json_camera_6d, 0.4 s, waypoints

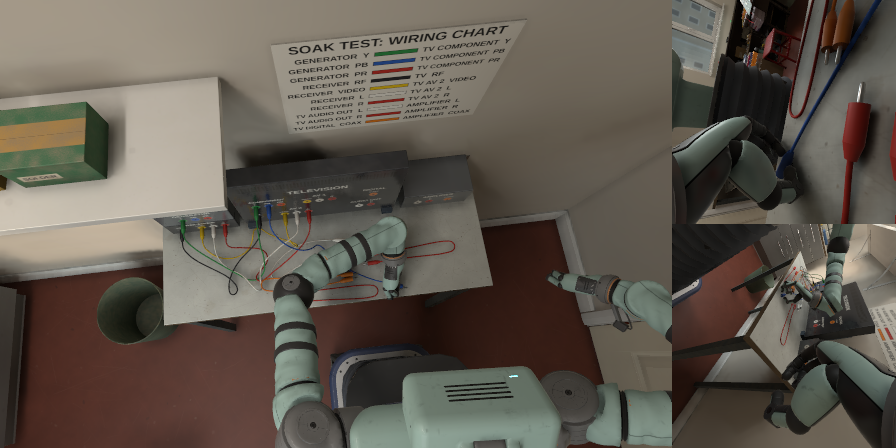R 557 131 1102, 7 -13 99, -98 -18 5, 8, tips 15 24 90, 15 54 92, 5 36 62. L 168 170 1219, 39 36 85, 26 -93 27, 8, tips 14 -25 90, 15 -54 91, 5 -36 62. Base. Camera 1218, 0 -28 -96
{"right": {"position": [0.557, 0.131, 1.102], "rotation": [-0.172, 0.975, 0.143, -0.982, -0.180, 0.047], "gripper": 0.008, "thumb": [0.015, 0.024, 0.090], "index": [0.015, 0.054, 0.092], "middle": [0.005, 0.036, 0.062]}, "left": {"position": [0.168, 0.170, 1.219], "rotation": [-0.884, -0.114, 0.454, 0.260, -0.926, 0.274], "gripper": 0.008, "thumb": [0.014, -0.025, 0.090], "index": [0.015, -0.054, 0.091], "middle": [0.005, -0.036, 0.062]}, "base": [0.000, 0.000, 0.000]}

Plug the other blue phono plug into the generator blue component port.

{"right": {"position": [0.557, 0.130, 1.103], "rotation": [-0.173, 0.975, 0.143, -0.982, -0.181, 0.046], "gripper": 0.008, "thumb": [0.015, 0.024, 0.090], "index": [0.015, 0.054, 0.091], "middle": [0.005, 0.036, 0.062]}, "left": {"position": [0.168, 0.171, 1.221], "rotation": [-0.884, -0.116, 0.453, 0.260, -0.927, 0.271], "gripper": 0.002, "thumb": [0.014, -0.029, 0.090], "index": [0.015, -0.049, 0.091], "middle": [0.005, -0.036, 0.063]}, "base": [0.000, 0.000, 0.000]}
